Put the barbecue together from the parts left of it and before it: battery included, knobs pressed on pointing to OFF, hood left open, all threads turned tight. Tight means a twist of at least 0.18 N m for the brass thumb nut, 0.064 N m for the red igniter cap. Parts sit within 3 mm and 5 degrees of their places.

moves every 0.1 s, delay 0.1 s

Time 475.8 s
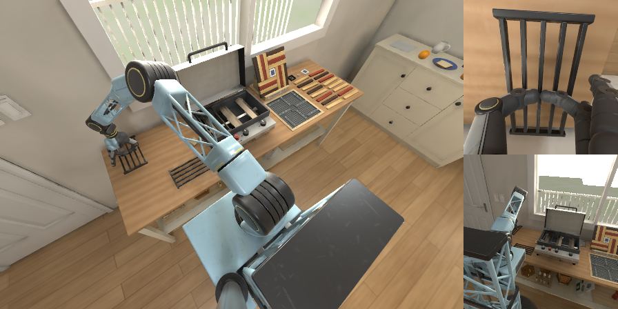C558 R346718391500600500417500444000t500486659i530599675m500509661r470595676e438583369

R525449503
R530449505500500500500
R535452505
R541457506500500500500
R546463507500500500500
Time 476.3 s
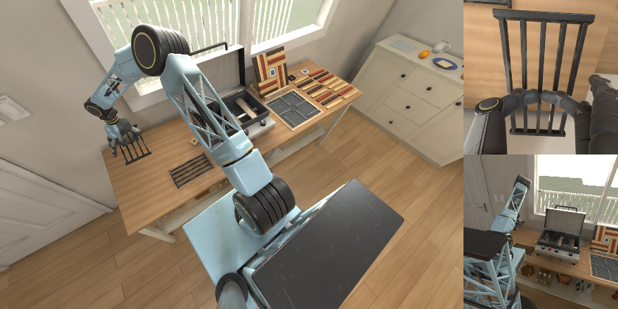C558 R362695394499600501417500444000t500486659i530599675m500509661r470595676e455560369

R551471508
R554478508500500500500
R556486508
R556491508
R557495509500500499500e537480500
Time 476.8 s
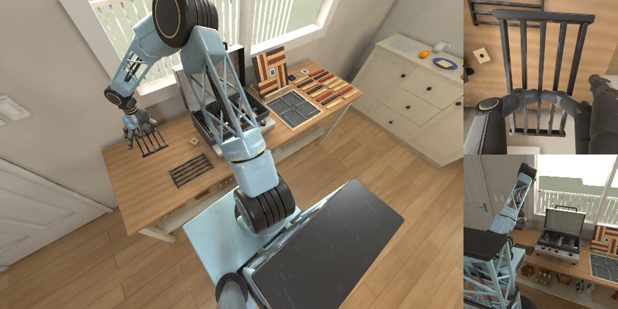C558 R390686398498600501417499444000t500486659i530599675m500509661r470595676e476543368

R557496509e537482499
R557497509e536483498
R557497510501500500500e535484497
R557497512e535486497
R557497514e534488496
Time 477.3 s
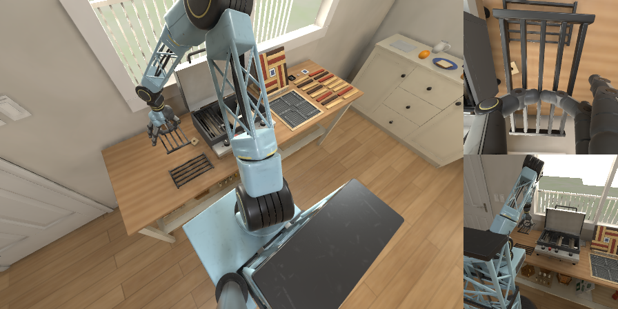C558 R420686402498600503417500444000t500486659i530599675m500509661r470595676e495535367

R555497517
R554498519
R554498521501500500500
R554498522
R552497525
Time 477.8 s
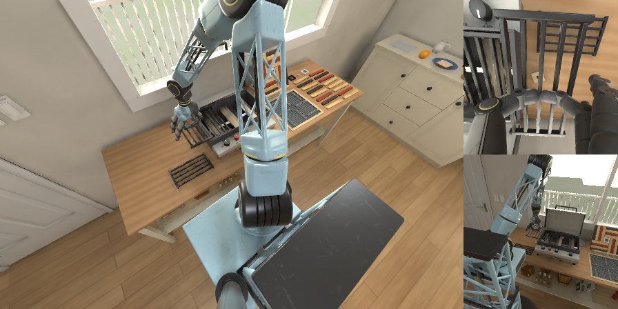C558 R449686412498600503417500444000t500486659i530599675m500509661r470595676e513530366

R551498527
R550498529
R549498530
R547498533501501500500e532507506
R546499535e531510507
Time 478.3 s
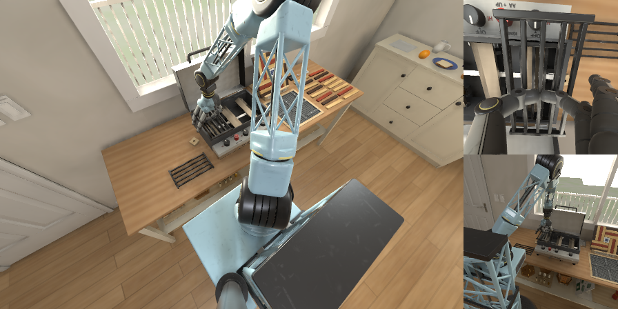C558 R475687428497600503417500444000t500486659i530599675m500509661r470595676e530533368

R545499536501500500500
R544498536
R543498537
R543498538
R543498538502501500500
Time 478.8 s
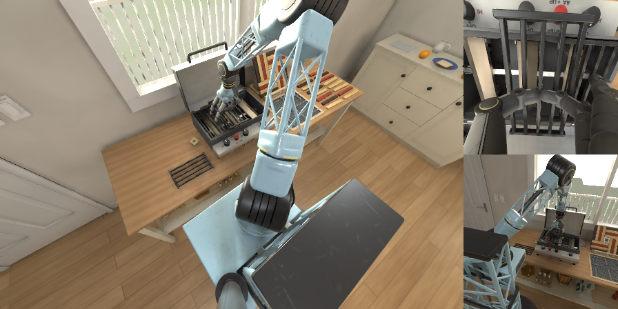C558 R499687447497600503417499444000t500486659i530599675m500509661r470595676e545540372

R543498538
R544498537
R543499537e525521510
R538501533501500500500
R532505527
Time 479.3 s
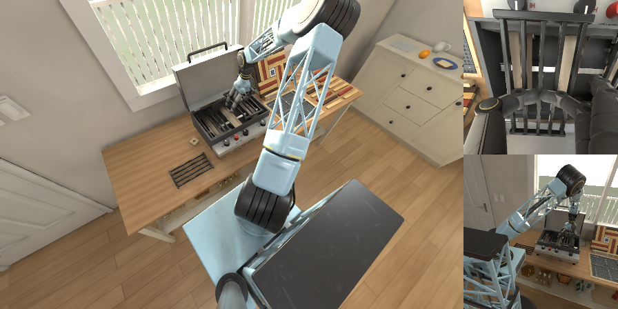C558 R521689466496600504417499445000t500486659i530599675m500509661r470595676e558550377

R520511517
R508515508
R501510502
hold
hold
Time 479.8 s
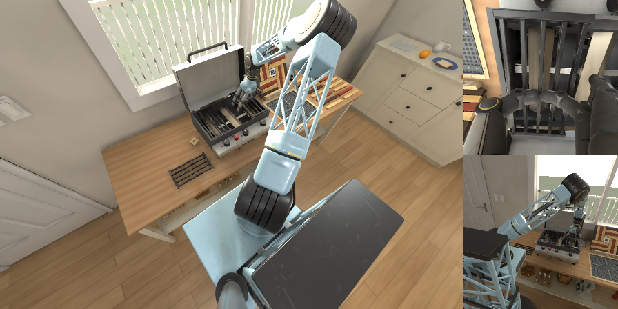C558 R527695471496600505417500445000t500486659i530599675m500509661r470595676e561556381

hold
R499498499501500498500
R499499499
R499502499
R500506499500500499500
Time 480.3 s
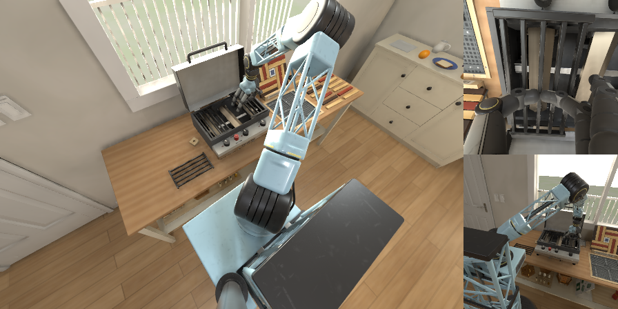C558 R527696471498600506417502445000t500486659i530599675m500509661r470595676e559556381

R501506499
R502503498
R502503498499500499500
R502505498498500499500
R502506499497500498500
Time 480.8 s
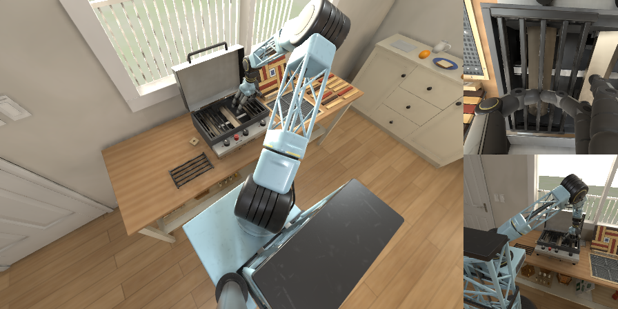C558 R527700471500600504417502445000t500486659i530599675m500509661r470595676e558559383

R502503499497500498500
R502500499
hold
hold
hold
R501500498t500511493m500484490
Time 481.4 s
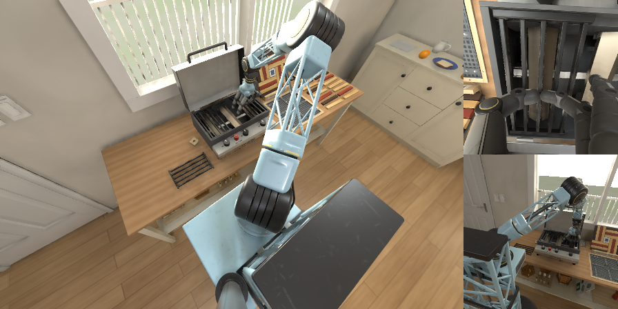C558 R527701472502600502417502445000t500486659i530599675m500509661r470595676e557560385

R501499498t500501500m500499500
R501498498t500499500m500501500
R501497498
R500497499t500498500m500502500
Rt500497500i500505497m500503500r500505498
R500500500t500495499i500514491m500506499r500517491
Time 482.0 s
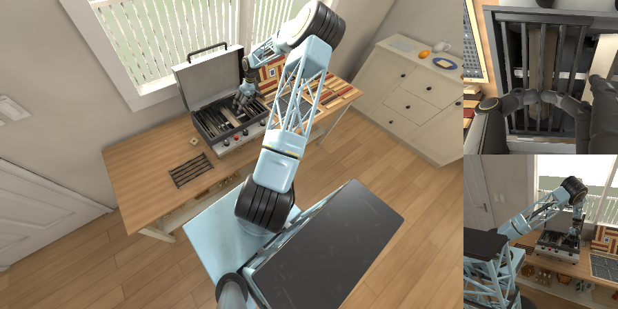C558 R527700471502600502417502445004t500484659i530600675m500511661r470596675e557560385

Rt500495499i500515490m500507499r500520488
Rt500497499i500515489m500505499r500519488
Ri500513490r500513490
Ri500510492r500508493
R500492500r500503497
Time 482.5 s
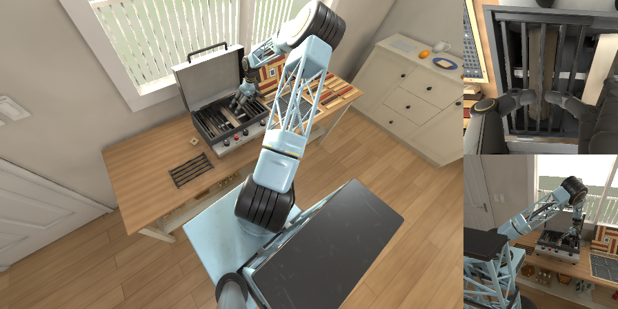C558 R527700471502600501417502444014t500480657i530621659m500518660r470619662e557560385

R499482499m500501500r500503497
R495472494500502500500t500498501m500502500r500503497
R490468488500505500500i500501499
R480475477500510500500m500501500r500507494
R469488465499514500500
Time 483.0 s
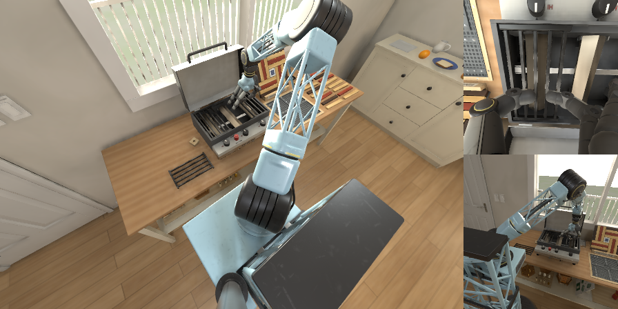C558 R523688466502600502413502451017t500479658i530624657m500519660r470618663e553549378

R463497459499516500500r500508493
R462498458499517501500r500503497e476477486
R463498458499517501500e477478485
R464498458499517501500e474479485
R463498459499517500500e472480485
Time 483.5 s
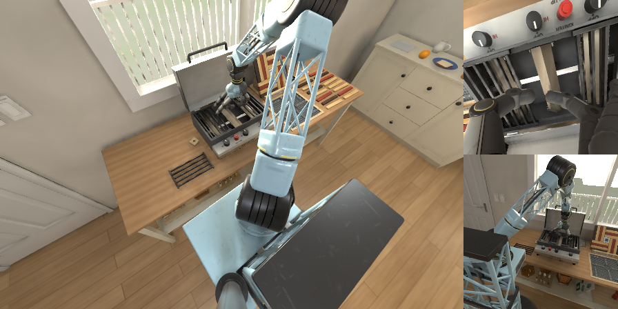C558 R503687445501600501402502480018t500478658i530624657m500519660r470624657e539536370

R462498458499517500500
R463499458499517501500
R463498459499516501500
R464498459499516501500
R463499458499515501500
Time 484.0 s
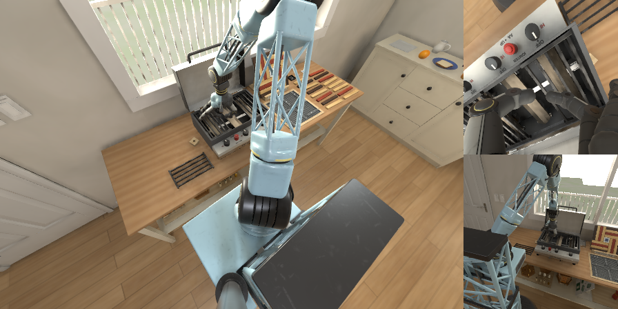C558 R483686423501600501401501511018t500478658i530624657m500519660r470625657e523527362

R463499458499515500500
R463499458499515500500
R464500458499515500500
R463500458500515501500
R463501458500514501500
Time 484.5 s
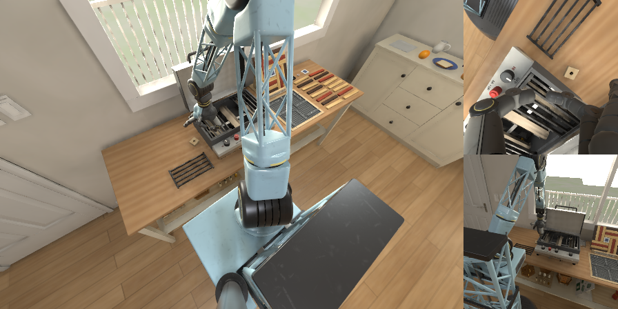C558 R464686401501600501408501539018t500478658i530624657m500519660r470625657e507521352

R463503458499514501500e474496486
R466509460499515500500e472500491
R467515463499515500500e470503495
R469522465499514501500e467508500
R472528468500514501500e463512502
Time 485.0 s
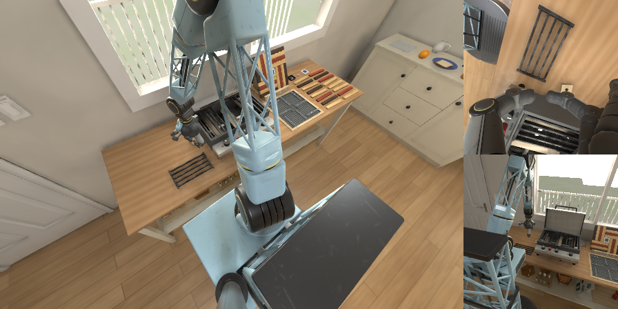C558 R446692381500600500422500562018t500478658i530624657m500519660r470625657e490522348

R476535472500514500500e457517504
R478542475500513500500e452523506
R482546480500512501500e449528506
R486548485500511501500
R491543489500510501500
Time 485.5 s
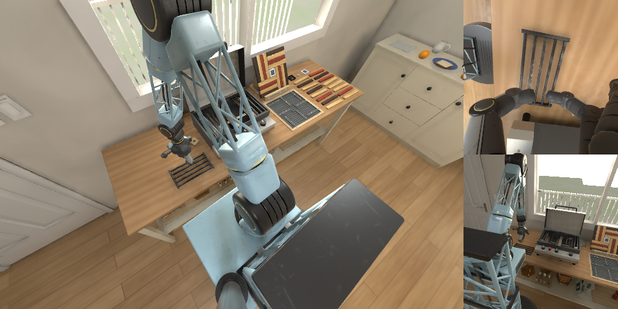C558 R435714369500600500439500579018t500478658i530624657m500519660r470625657e465535351

R493535492500507501500
R496521495501504500500
R499509498501502500500
hold
hold
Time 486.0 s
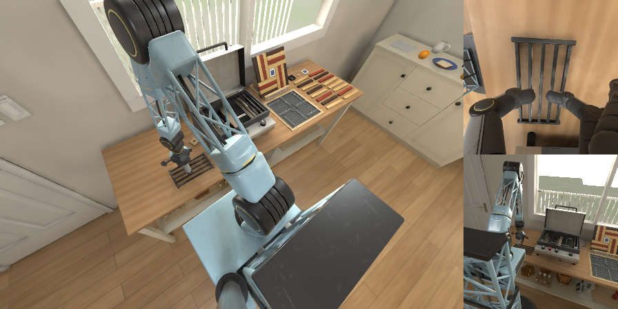C558 R433724367500600501445500583018t500478658i530624657m500519660r470625657e455543352

hold
R504507504
R509515509
R512521512
R511523510
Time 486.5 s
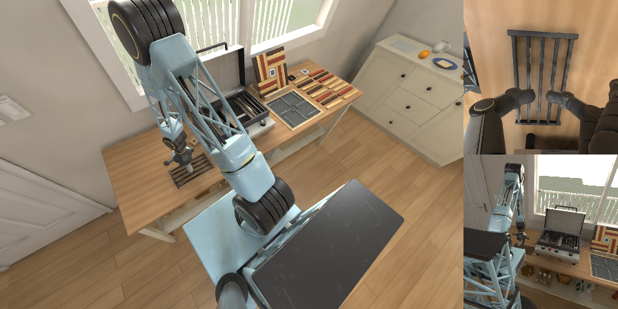C558 R436729370500600501445500583018t500478658i530624657m500519660r470625657e454547356

R507521505
R503518502
R500514500
R500510500
R500506500
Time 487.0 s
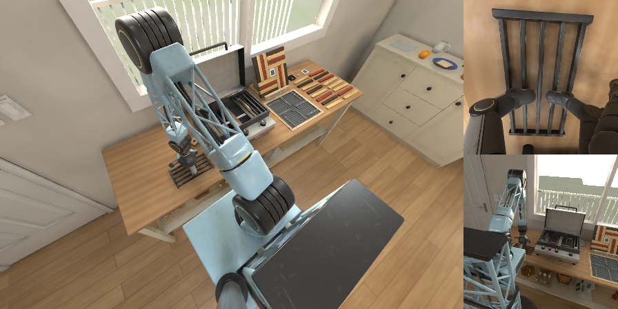C558 R438737372500600501445500583016t500479657i530624657m500518659r470625657e450554360

Rt500503501m500498501
Rt500503501m500497501
Rt500503501m500497501
Rt500503502m500497502
Rm500497502
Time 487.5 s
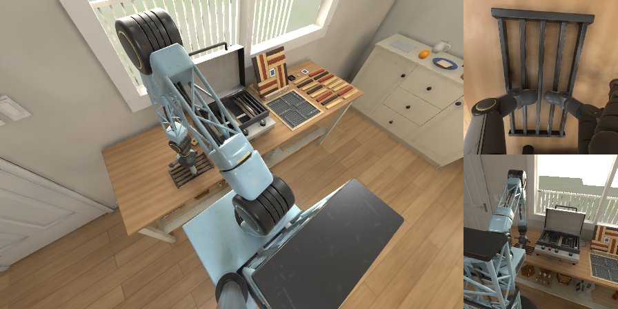C558 R438738372500600500445500583007t500484656i530624657m500514659r470625657e450554360

Rt500503501m500497501
Rt500498501m500497501
Rm500496501
Rm500496501
Rt500506498i500497503m500492495r500497503
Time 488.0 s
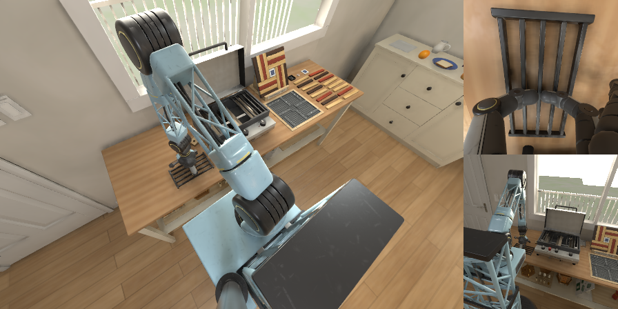C558 R438738372500600500445500583002t500484657i530624657m500508659r470625657e450554360

Rt500514493i500494505m500482487r500493506
Rt500520488i500493506m500474479r500493506
Ri500492506r500492506
Rt500520488i500492506m500472478r500492506
Ri500492506r500492506
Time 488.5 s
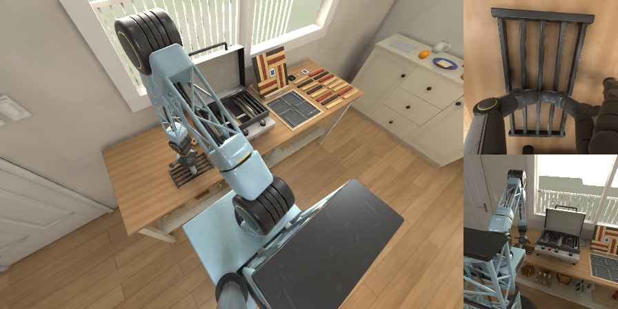C558 R438738372500600501445499583001t500485657i530615665m500509660r470615665e450554360

Ri500492505m500471478r500492505
R500504500499500500500i500492505r500492505
Ri500492505r500492505
Ri500492505r500492505
R500504500500500500500i500492505r500493504
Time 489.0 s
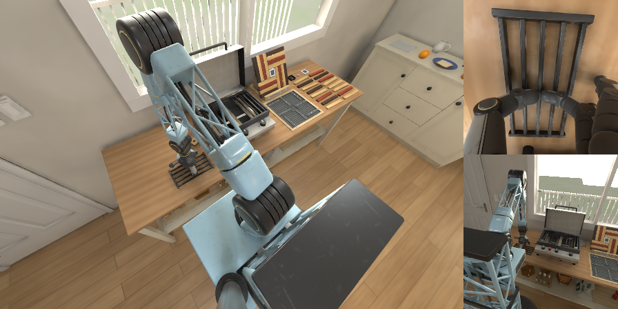C558 R438738372500600501445499583001t500485657i530605671m500509660r470606671e450554360

hold
hold
R500501500i500496502
R500498500
R500493500
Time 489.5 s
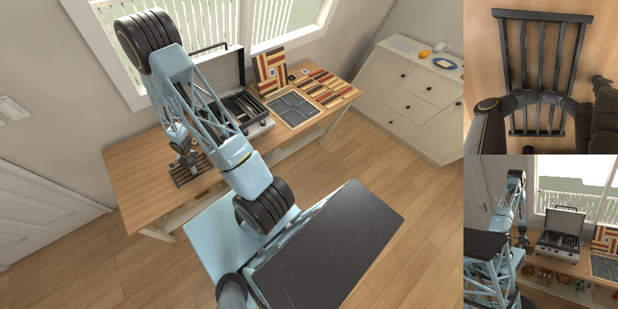C558 R438737371499600501445498583000t500486658i530602673m500509661r470603673e450554360

R500487500i500496502m500471476r500495502
R500477500
R501469500t500519485i500497501m500471475r500496501
R501467500r500496502
R500472500i500498501
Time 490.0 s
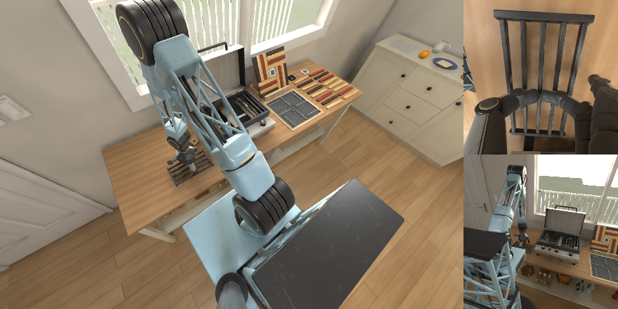C558 R438727371500600500445499583000t500486659i530597675m500509661r470596675e457544356

R499483501i500498501
hold
hold
hold
hold
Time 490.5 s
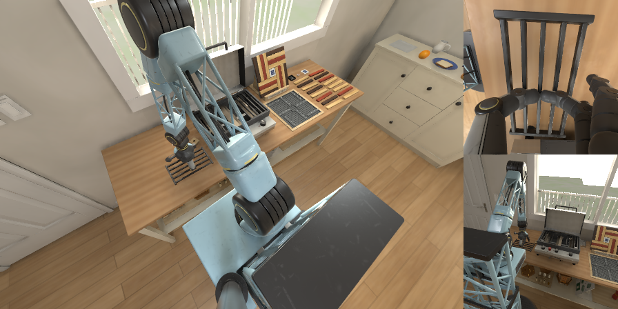C558 R438723371500600500445500583000t500486659i530595676m500509661r470594677e460542355

hold
R500484500
R501468500
R502453501
R503447503500502500500
R505445508500504500500
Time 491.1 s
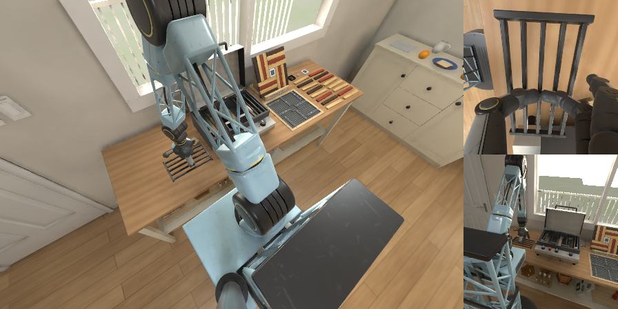C558 R438707372500600501446499584000t500486659i530595676m500509661r470594677e471530348

R510446514500507500500e545470481
R517452523500512501500e542477485
R523460532500517501500e535484489
R527473538500520501500e527492497
R530484542500523501500
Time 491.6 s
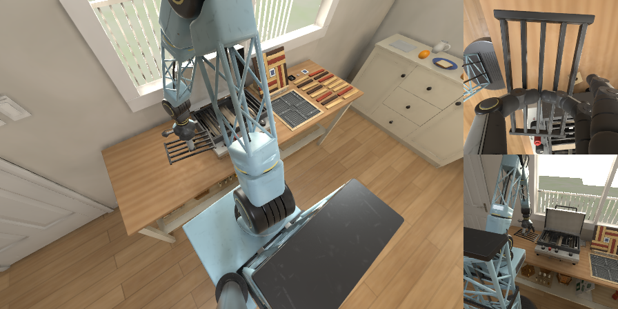C558 R448686385499600501467498594000t500486659i530595676m500509661r470594677e491518341

R533492545500524501500
R533496546501524501500
R533498545501524501500
R532499544501524501500
R532498545501524500500
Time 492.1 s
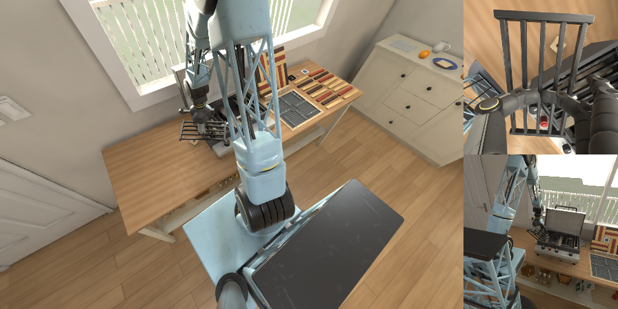C558 R465685408497600502511498599000t500486659i530595676m500509661r470594677e497520348

R533498545501524500500
R533499544502524500500
R533499544502525500500
R532500544502524500500
R532500545502524501500
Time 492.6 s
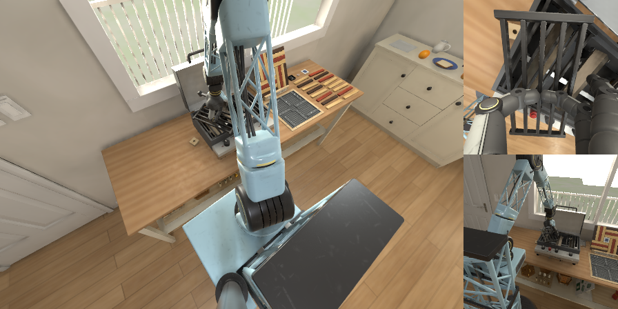C558 R482685432499600505554496584000t500486659i530595676m500509661r470594677e499526358

R532500543502523501500e506515521
R530500542502522500500e504515520
R526502536501519500500
R519505527501515500500
R512511516501509500500
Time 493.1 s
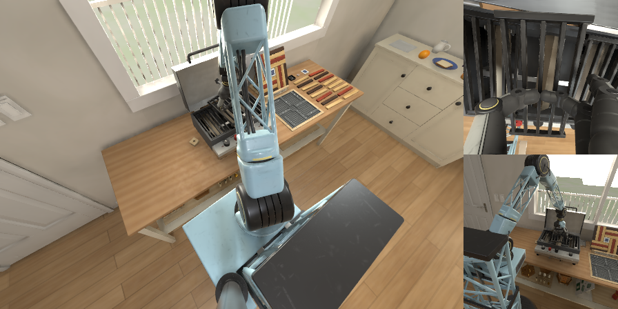C558 R497688452500600506581496559000t500486659i530595676m500509661r470594677e501535368

R505514506501504500500
R501510501
R500501500
hold
hold
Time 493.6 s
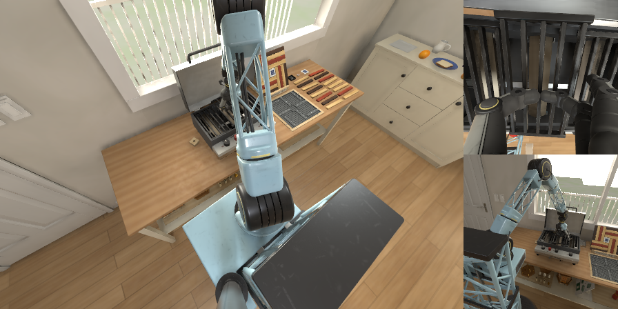C558 R498693454501600507583495556000t500486659i530595676m500509661r470594677e500538372

R500498498501500499500
R500499498
R500502498
R500506499
R501506498
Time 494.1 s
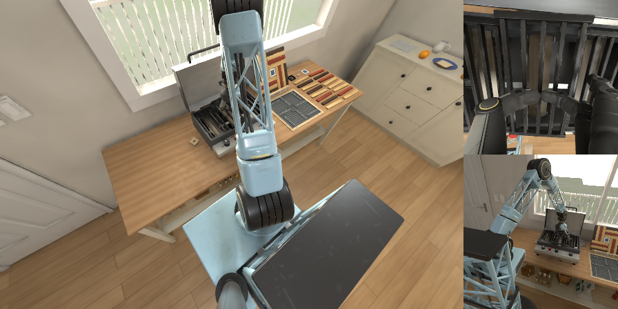C558 R498695453502600508583494556000t500486659i530595676m500509661r470594677e499539372

R501503497
R501502498499501499500
R500504499497501498500
R498505501497500498500
R498503501498500499500
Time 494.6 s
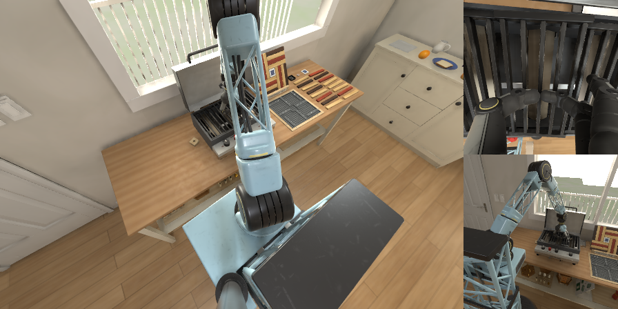C558 R499699453504600505583494555000t500486659i530595676m500509661r470594677e497542375

R499499500499500499500
hold
hold
R500497500500500500500
hold
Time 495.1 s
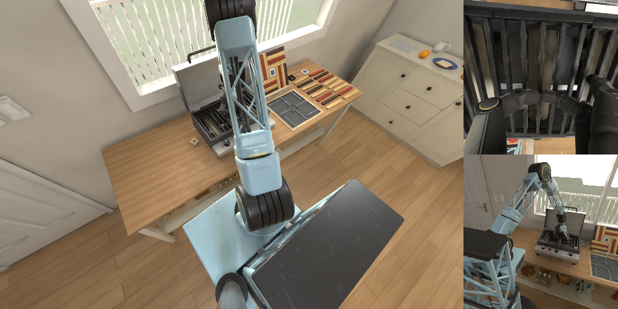C558 R498700453505600503583494555000t500486659i530595676m500509661r470595676e496543375

R500499500t500515489m500477482
Rt500505497m500491495
R500497500t500499500m500501500
R500495500
R500496499i500502499m500504501r500502499
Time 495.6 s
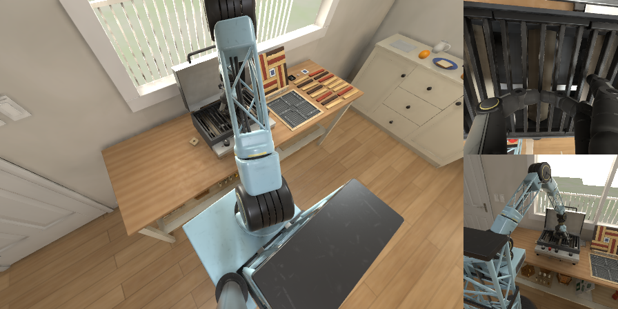C558 R498699453505600504583494555000t500486658i530595676m500509661r470595677e496543375

Rt500496500i500515492m500506500r500516491
Rt500493500i500522487m500508500r500522487
Rt500495499i500521486m500507499r500522486
Ri500514490r500514489
R500498500i500509493r500508493
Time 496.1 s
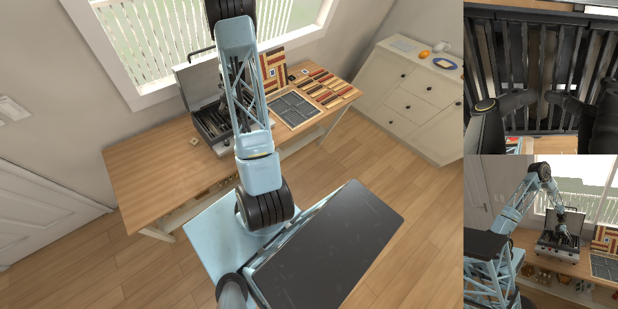C558 R498699453505600504583494555014t500480658i530619662m500517660r470620661e496542375

R500489500r500504496
R500479499500499500500t500499500i500502498m500501500r500505496
R501470495500496500500t500495500i500501499m500505500
R502468490499491500500t500492500i500501499m500508500r500505496
R504475482499483501500i500503497
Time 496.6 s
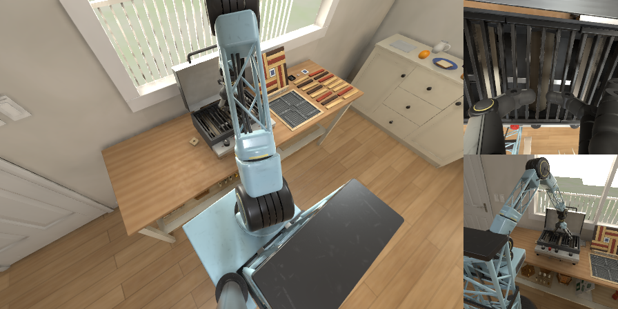C558 R499688451505600504579494561022t500476657i530622659m500522660r470624658e498535369

R505486474499475501500
R506492468499470501500m500501500
R506492466498469500500t500499501i500504497r500502498
R506492466498468500500
R506492466498468500500i500502498
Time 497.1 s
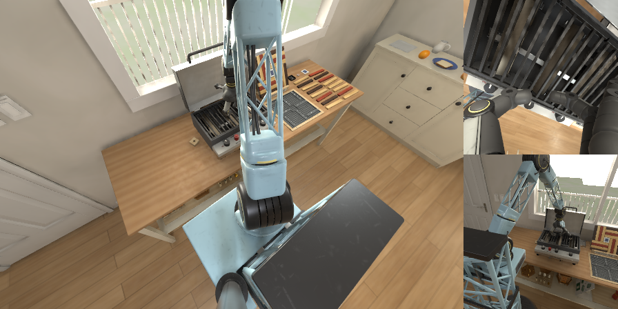C558 R501682435502600503538496592031t500472658i530624657m500526660r470623659e509525358

R507492466498468500500
R506492468498470500500r500503497
R505493472498474500500
R504495477498478500500
R503496483498484500500
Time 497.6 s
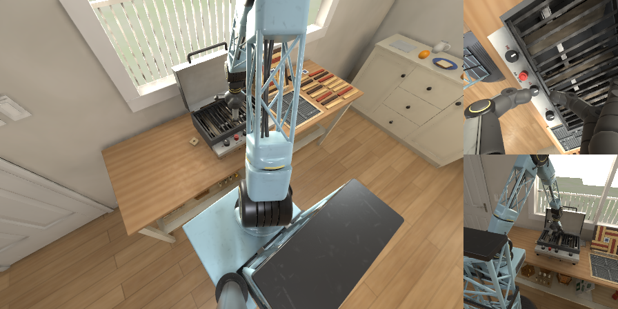C558 R504678419500600501487499599031t500472658i530625657m500526660r470622659e518518349

R503497488499489500500e511497493
R501498494499494500500e508499496
Re503500499
hold
hold
